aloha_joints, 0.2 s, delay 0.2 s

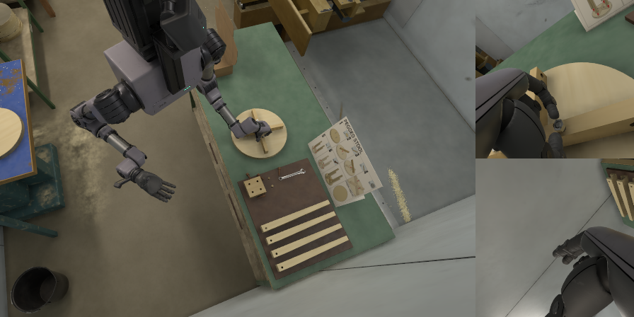R joints -50 15 135 0 25 -172, 310 -285 1374, 54 17 83, 81 18 -56, 96, tips 15 -12 123, 26 105 124, 5 106 125, -16 106 122, -40 102 103. L joints -19 4 88 -36 -66 94, 286 394 930, 0 -1 -100, -20 -98 0, 8, tips 14 -30 108, 22 -62 110, 5 -45 66, -12 -42 59, -28 -40 53. Torso joints 738. Base. Camera 717 -311 2409, -26 31 -92, 67 74 5
[-0.328, 0.064, 1.535, -0.628, -1.159, 1.643, 0.09, 0.014, -0.030, 0.108, 0.022, -0.062, 0.110, 0.005, -0.045, 0.066, -0.012, -0.042, 0.059, -0.028, -0.040, 0.053, -0.871, 0.263, 2.351, 0.000, 0.443, -3.006, 1.00, 0.015, -0.012, 0.123, 0.026, 0.105, 0.124, 0.005, 0.106, 0.125, -0.016, 0.106, 0.122, -0.040, 0.102, 0.103, 0.738, 0.000, 0.000, 0.000]

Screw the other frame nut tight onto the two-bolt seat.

[-0.053, 0.056, 1.328, -0.411, -1.719, 2.332, 0.08, 0.015, -0.030, 0.108, 0.022, -0.062, 0.110, 0.005, -0.043, 0.074, -0.011, -0.040, 0.066, -0.027, -0.038, 0.058, -0.870, 0.264, 2.350, -0.002, 0.443, -3.005, 1.00, 0.015, -0.012, 0.123, 0.026, 0.105, 0.124, 0.005, 0.106, 0.125, -0.016, 0.106, 0.122, -0.040, 0.102, 0.103, 0.738, 0.000, 0.000, 0.000]
